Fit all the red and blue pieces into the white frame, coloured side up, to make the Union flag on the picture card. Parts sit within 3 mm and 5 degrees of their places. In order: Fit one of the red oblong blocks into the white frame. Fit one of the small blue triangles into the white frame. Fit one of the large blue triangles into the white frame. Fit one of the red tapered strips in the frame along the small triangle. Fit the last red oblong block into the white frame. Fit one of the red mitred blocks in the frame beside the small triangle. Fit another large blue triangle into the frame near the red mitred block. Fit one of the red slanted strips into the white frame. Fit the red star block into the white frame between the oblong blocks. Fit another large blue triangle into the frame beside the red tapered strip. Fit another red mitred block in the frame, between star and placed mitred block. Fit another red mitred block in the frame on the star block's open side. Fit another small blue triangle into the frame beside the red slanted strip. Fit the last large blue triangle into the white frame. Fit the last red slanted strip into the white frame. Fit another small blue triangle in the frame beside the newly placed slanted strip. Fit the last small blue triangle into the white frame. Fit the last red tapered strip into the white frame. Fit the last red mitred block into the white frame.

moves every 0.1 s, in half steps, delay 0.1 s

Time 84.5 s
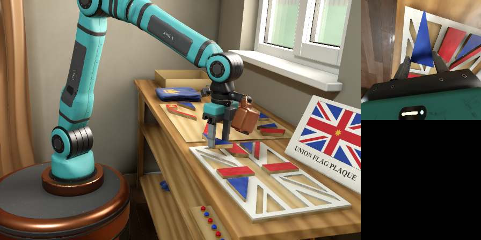C517 R533599509500600501571500571055

R497516424498492501500
R497516451
R496514469
R498510486
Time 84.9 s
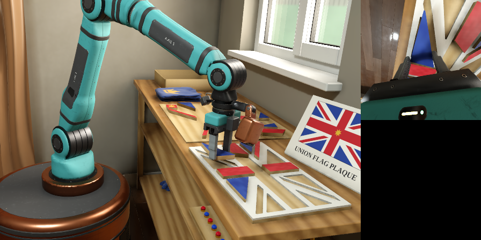C517 R532602496499600500568500573055

R500506494
R499504498
hold
hold
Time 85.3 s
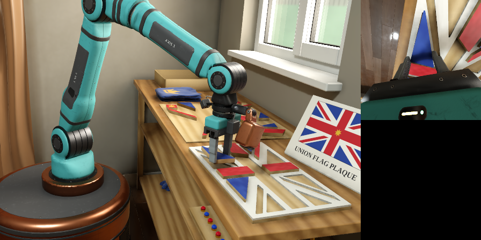C517 R532603495499600500568500574055

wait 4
R498502501499498498500
R498506501499496498500
R498512501
R498514501
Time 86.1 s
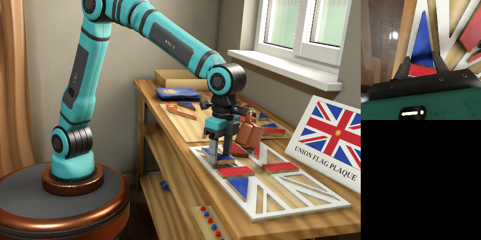C517 R533604495500600500567500574055

R498516501
R498514501
R496512502
R496510502500500500510
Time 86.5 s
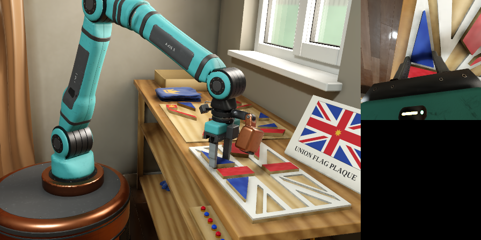C517 R533607495500600500566500575055

R498506501500500500507
hold
hold
hold
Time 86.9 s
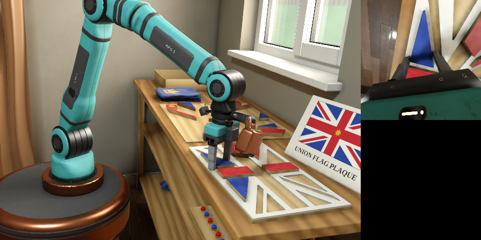C517 R533608495500600500566500575062

hold
R496490500
R496482502
R497470503
R496462510
R490456528
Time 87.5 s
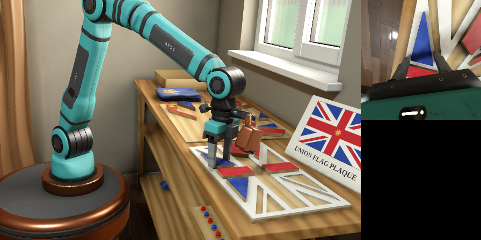C517 R532606496500600500566500575062

R483454553500500500465
R473458587
R466468611
R462480628
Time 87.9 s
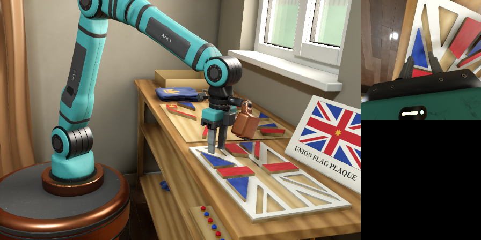C517 R530599505500600500566500575028

R461490637
R460496640
R459496640
R457496641
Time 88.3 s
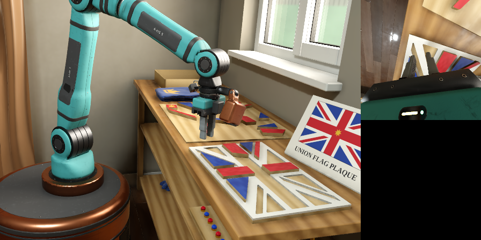C517 R525598524500600499567501575027

R459496640
R459498642
R459498642
R459498642
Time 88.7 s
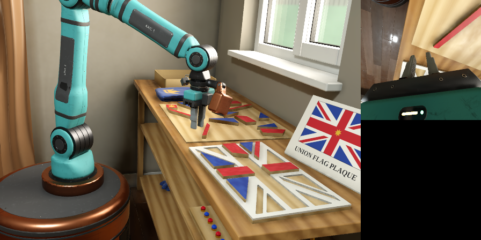C517 R518598551500600499567501575027

R459498640
R459498640
R459498640
R459496642
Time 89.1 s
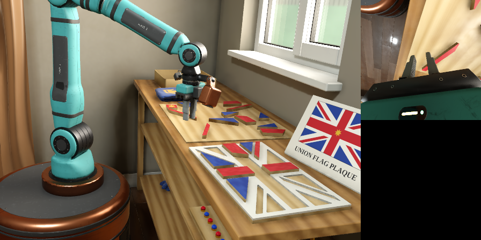C517 R512598571500600499567501575027

R457496643
R459496642
R459498642502498499500
R459500640
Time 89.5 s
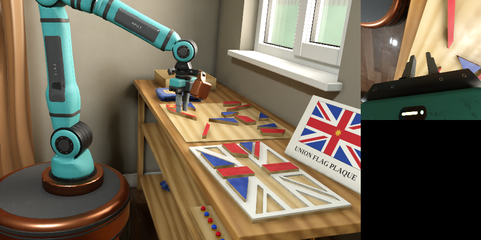C517 R505598598500600499566501575027

R460502638
R462508628
R468512615
R474516595
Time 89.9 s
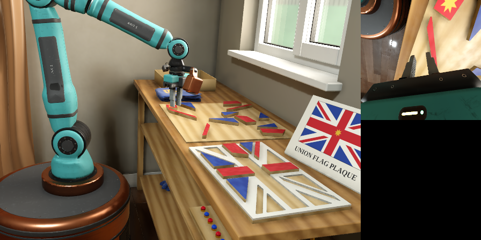C517 R499599620500600499566501575027

R479520574
R486520549503500501500
R493518529
R497514514
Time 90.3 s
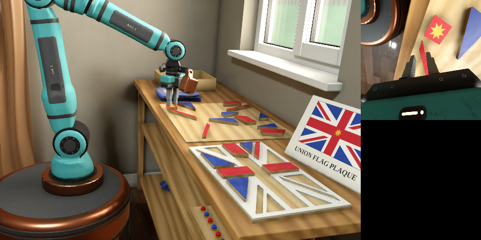C517 R496602632500600499566501575027

R498510505
hold
hold
hold
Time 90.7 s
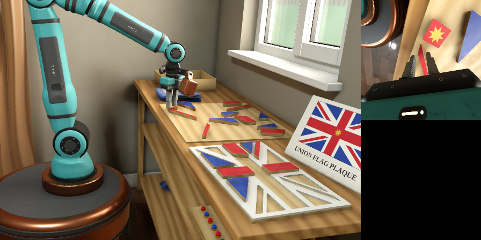C517 R496604633500600500566500575027

R498506501
R498514501
R500520500
R499520498
R499518498
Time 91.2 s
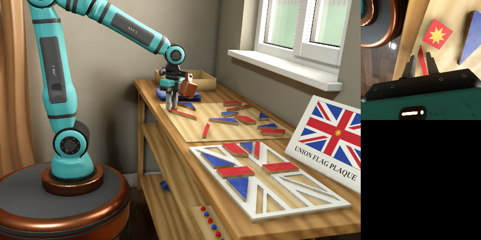C517 R496606633500600500566500575027

R497514499
hold
hold
hold
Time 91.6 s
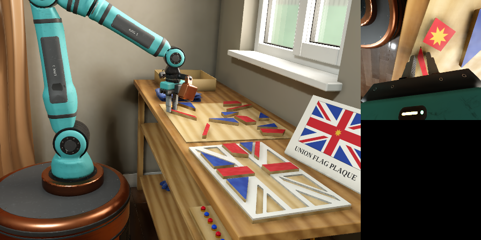C517 R496609633500600500566500575027

R498498501500500500473
hold
hold
hold
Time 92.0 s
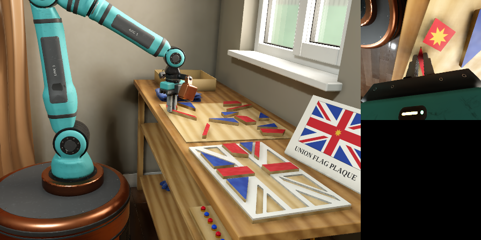C517 R496609633500600500566500575014

R499498498
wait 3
R498492501
R497484499
R498470496
R501460491
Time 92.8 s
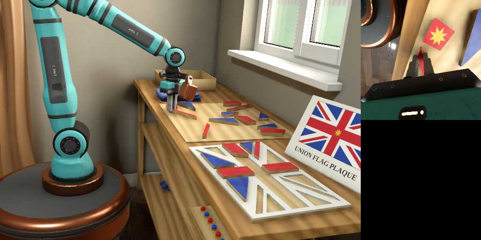C517 R496608633500600500566500575014

R506452472
R511452448
R517458415
R524468391
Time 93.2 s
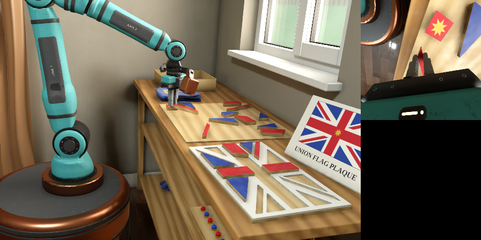C517 R497601629500600500566500575014

R528480374
R530492364
R531496360497498499500
R532498357
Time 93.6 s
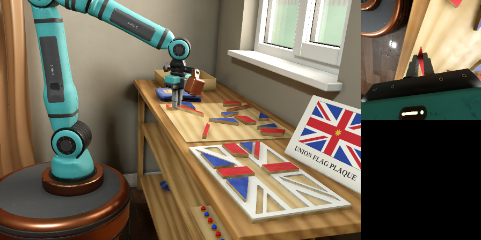C517 R502597607500600501566500575014

R530498358
R530500358
R530498358
R531500360
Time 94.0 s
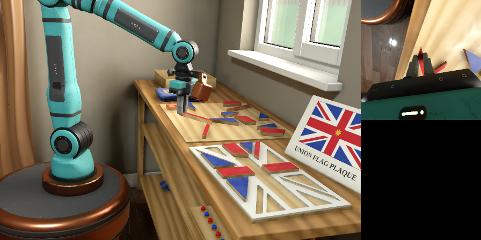C517 R507597584500600501565499576014

R531498360
R531498360498498501500
R530498358
R531500360
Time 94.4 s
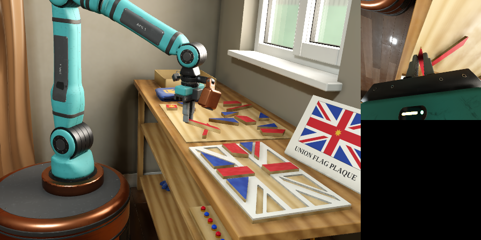C517 R511597564500600501565500576014

R531502360
R530504364
R527508372
R524512384
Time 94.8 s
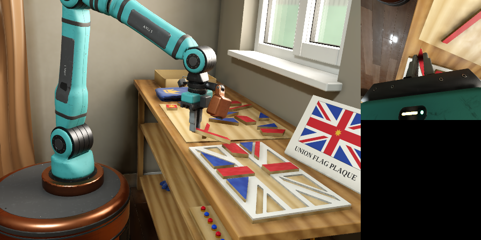C517 R517598538499600501565500576014

R519516405
R515516427
R509516453499498498500
R506514472
